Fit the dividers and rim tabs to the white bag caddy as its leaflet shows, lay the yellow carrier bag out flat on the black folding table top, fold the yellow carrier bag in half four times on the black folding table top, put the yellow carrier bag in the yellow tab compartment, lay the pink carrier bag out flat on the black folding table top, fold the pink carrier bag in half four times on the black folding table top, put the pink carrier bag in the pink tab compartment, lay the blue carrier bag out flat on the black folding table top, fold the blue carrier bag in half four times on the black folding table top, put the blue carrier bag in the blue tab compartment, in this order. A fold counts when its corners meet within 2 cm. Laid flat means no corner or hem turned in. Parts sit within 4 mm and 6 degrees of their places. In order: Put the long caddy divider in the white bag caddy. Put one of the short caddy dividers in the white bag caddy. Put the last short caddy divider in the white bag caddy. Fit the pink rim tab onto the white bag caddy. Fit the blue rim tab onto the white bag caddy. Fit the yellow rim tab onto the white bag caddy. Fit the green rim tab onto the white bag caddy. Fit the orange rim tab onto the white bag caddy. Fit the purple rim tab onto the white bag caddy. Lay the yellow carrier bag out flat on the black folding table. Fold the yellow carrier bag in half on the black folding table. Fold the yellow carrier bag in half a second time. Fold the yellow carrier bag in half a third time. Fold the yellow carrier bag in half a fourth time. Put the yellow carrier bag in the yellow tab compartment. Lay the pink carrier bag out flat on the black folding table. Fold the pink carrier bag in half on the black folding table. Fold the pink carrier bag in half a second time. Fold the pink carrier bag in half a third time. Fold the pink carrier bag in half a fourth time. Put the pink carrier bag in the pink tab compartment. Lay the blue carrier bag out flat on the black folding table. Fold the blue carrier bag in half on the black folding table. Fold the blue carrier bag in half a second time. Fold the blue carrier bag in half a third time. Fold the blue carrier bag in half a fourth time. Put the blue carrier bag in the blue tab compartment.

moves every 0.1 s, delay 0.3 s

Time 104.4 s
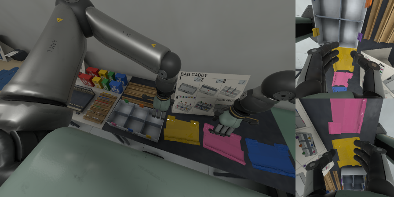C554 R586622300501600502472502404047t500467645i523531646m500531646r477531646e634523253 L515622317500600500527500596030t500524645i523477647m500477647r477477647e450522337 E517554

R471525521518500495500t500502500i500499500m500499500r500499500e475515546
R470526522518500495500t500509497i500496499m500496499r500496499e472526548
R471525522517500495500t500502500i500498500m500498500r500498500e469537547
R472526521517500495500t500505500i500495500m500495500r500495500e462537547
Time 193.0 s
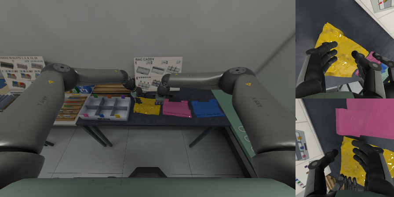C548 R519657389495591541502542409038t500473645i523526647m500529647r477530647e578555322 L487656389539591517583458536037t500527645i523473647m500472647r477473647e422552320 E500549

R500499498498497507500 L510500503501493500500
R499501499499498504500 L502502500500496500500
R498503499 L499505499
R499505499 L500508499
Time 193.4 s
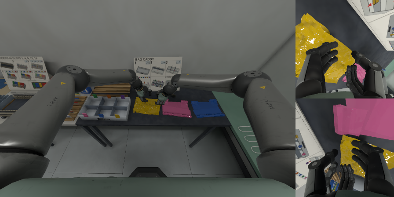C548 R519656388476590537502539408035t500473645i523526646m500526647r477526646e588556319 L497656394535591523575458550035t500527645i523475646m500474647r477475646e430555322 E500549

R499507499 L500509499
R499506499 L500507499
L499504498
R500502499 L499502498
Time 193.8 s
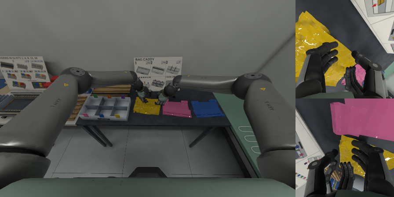C548 R519658388472589536502538407035t500473645i523526646m500526647r477526646e590558318 L498659394534591525574458553035t500527645i523475646m500474647r477475646e432557322 E500549

R500502499
Ri500503502 Li500498501r500499501
L500501499m500497501
Ri500504502 L501500499500501500500r500498501
Ri500505502 L502500498500502500500r500498501
L502500499500502500500i500498501
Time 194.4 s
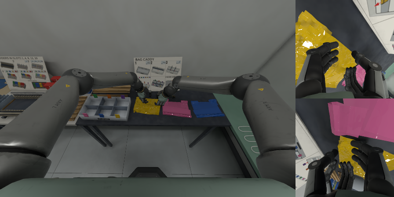C548 R518658388472589536502538407035t500473645i523523645m500526647r477526646e589559319 L498660395534591525574458553033t500527645i523476646m500476646r477476646e433558322 E500549

Ri500506502 L502501499500502500500m500497500
L502501499500502500500
Ri500507503 L501501499500502499500i500498500
L502501499500502499500
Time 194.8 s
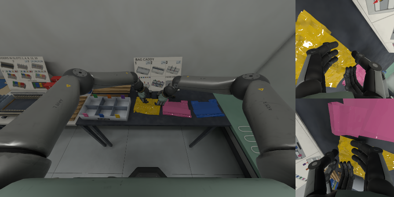C548 R518658388472589536502538407035t500473645i523523646m500526647r477526646e589559319 L499660395535591524575458551035t500527645i523475647m500475647r477475647e434558322 E500549

L501501498500502500500r500498500
Ri500508502
hold
L500500499m500499500
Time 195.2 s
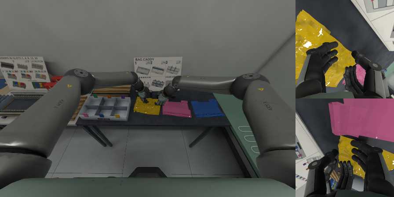C548 R518658388472589536502538407035t500473645i523524646m500526647r477526646e589559319 L500660395536590523576457549036t500527645i523474647m500474646r477475647e434558322 E500549

Ri500508502 Lm500499501
Ri500509502 Lm500500501
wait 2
Ri500509502
Li500500501
Ri500510502 Lr500500501
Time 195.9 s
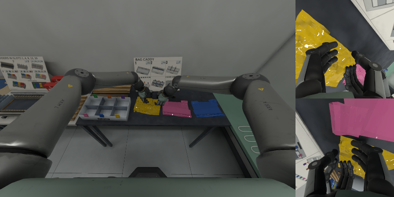C548 R518658389472589536502538407035t500473645i523524646m500526647r477526646e589559319 L500660395536591523577458548035t500527645i523474647m500474647r477474647e435558322 E500549

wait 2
Ri500510502 L499501499i500499500
Lr500499500
hold
Ri500510502
Li500499500m500499500
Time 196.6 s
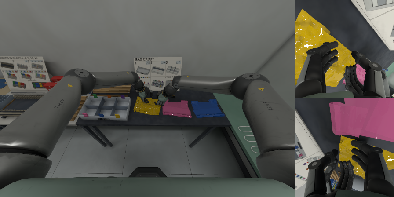C548 R518658389472589536502538407035t500473645i523525646m500526647r477526646e589559319 L500660395536591523577458548035t500527645i523475647m500474647r477475647e435558322 E500549

Ri500511502 Lr500499500
hold
R500503498 Li500499500m500499500
R500498498
R500492498
R500491499501502498500 Li500498500r500498500
R499493500502503494500i500501500
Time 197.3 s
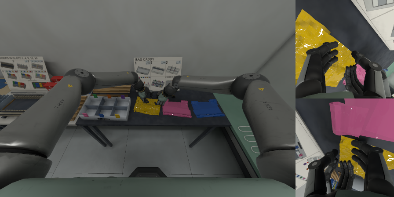C548 R518658389472589536502538408035t500473645i523525646m500526647r477526646e589559319 L500660395536591523577458548035t500527645i523475647m500475647r477475647e435558322 E500549

R497497501502504490500i500493499
R497499503503506486500i500491498
R497500503503506486500 Lm500498500
R498501502502505488500
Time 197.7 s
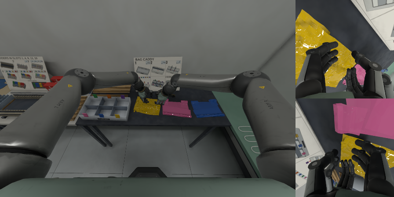C548 R518655388479590538502539408035t500473645i523534648m500526647r477526646e588557319 L500660394536591523577458548035t500527645i523475646m500475646r477475646e434558322 E500549

R500503500501503493500
R500506500i500499500 L500498499
R500508499501501499500 L500492498
R500509499 L499486498m500500501
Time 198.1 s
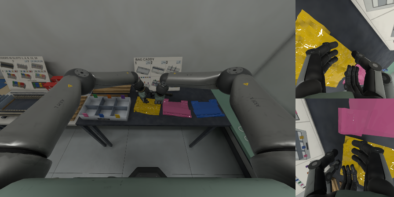C548 R518656390498591542502542409035t500473645i523526647m500526647r477526646e576555323 L500660394536591523577458548035t500527645i523475646m500475646r477475646e435558322 E500549

R500506498500500500500 L494488497500502500500i500501500m500501500r500501500
L488494495500505500500
L477498493500507500500
Rm500502501r500502501 L469500490500508500500
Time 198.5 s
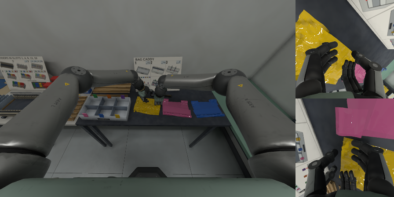C548 R518659390500590543501543410034t500473645i523525646m500524646r477525646e573558323 L500656394536591523577457548036t500527645i523473646m500473647r477474646e433556322 E500549

Ri500502501m500503501 L473500490500508500500
Rr500503502 L483500493500507499500
L493504496500505500500
Ri500502501m500504501r500504501 L498507498500503500500
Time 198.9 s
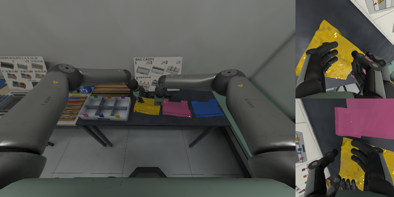C548 R518660390500591543502543410033t500473645i523524646m500524646r477524646e573558323 L489656391538591519582458539035t500527645i523474646m500474646r477474646e425553321 E500549

L501509499500502500500
Ri500503501 L501511499500502500500
Rr500505501 L501508499
Rm500504501
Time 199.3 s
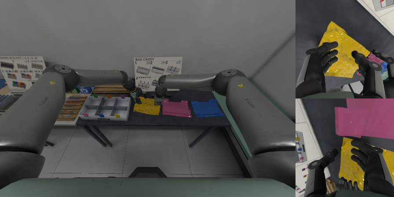C548 R518659390500590543502543410034t500473645i523524647m500524646r477524646e573558323 L486658389540590516584457534035t500527645i523474646m500474646r477474646e422553321 E500549

Ri500503500
Li500498501m500498501r500498501
Rr500505501 Lr500497501
Li500497501
Rm500504501 L500501499m500497501
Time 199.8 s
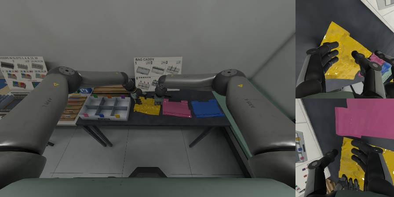C548 R518659390500590543501543410034t500473645i523525646m500525647r477525646e573558324 L487660390540590516585457532034t500527645i523476646m500476646r477476646e423555321 E500549

R501501499m500505501 Lr500496501
R500501499 L499501498i500497501m500497501
R499500499500497500500 L498500495500497500500i500497501m500497501r500496501
R497499499500493500500 L496499493500493500500i500497501m500497501
R494500500500489500500r500504501 L494500489500489500500i500497501m500497501
R492500501500486500500i500499500m500503500 L493501485500487500500i500497501m500497501r500497501
R491501502500485500500i500498500m500502500 L492501484500485500500
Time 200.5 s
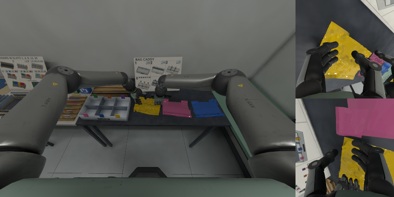C548 R518659390499591543503543410035t500473645i523527647m500526647r477526647e573557323 L486660389539590516584457533035t500527645i523475646m500475646r477475646e422555321 E500549

R490501502500485500500 L493501485499484500500
R489501502500484500500m500501500r500502501 L494501485499484500500
R490501502500484500500m500500501 L495502484500485500500i500498500
R490501501500484500500r500502501 L496502484500485500500r500499500
